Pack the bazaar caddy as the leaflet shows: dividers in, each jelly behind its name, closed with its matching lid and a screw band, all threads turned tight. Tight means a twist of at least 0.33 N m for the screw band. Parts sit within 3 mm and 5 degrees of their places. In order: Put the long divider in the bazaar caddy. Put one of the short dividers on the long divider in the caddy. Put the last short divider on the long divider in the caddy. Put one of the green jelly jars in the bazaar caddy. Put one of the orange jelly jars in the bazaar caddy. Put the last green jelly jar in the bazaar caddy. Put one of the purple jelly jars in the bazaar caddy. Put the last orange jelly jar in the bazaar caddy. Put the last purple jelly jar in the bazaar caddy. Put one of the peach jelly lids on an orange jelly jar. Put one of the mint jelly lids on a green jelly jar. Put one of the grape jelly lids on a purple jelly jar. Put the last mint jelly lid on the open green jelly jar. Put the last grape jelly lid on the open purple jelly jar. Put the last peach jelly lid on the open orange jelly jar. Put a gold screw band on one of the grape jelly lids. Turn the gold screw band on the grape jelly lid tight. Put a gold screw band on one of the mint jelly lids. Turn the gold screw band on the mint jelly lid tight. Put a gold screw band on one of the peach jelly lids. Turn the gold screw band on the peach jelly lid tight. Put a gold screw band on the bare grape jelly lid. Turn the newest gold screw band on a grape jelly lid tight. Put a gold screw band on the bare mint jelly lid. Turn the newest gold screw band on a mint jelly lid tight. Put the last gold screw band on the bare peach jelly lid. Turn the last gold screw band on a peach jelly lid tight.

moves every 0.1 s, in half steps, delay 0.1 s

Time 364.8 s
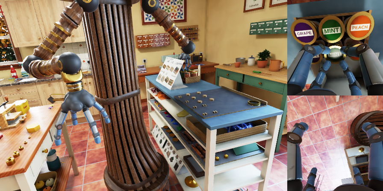C519 R427590407500600500574500568195t500390679i609500679m500609679r391500679e350525476 L603595712499600500574501433049t500535679i533500678m499466679r466500679e588530610

L498510501499608498500i505502502m502496502e458532510
L497510504499610498500
L499510503499610498500m501496501
L498510501497608499500i505500502r496499502
L498510501498604501500i506500502
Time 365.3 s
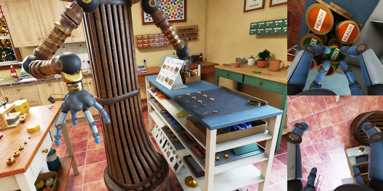C519 R427590407500600500574500568195t500390679i609500679m500609679r391500679e351525476 L603595712500600501480501402049t500535679i534501679m500466679r466500679e577538613

L499510503500604500500m501496501r495499502
L498510501499604498500
L498510501497604499500i506500502r495498501
L499510503498604501500
L498504501500580500500i506500502
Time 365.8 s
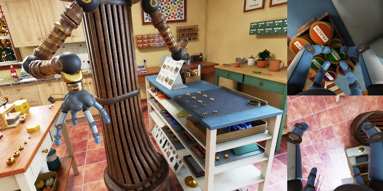C519 R427589407500600500574500568195t500390679i609500679m500609679r391500679e351525476 L602595713500600500407500462051t500535679i534500679m501464679r466500679e568543617

L500490500500538500500m500498501
L500484500500488500500r498499501
L500488500500436500500i499500500m499502500r502501500e527488491
L499496498500406500500i496500498r503501499
L500498500500398500500m499502499r503501499
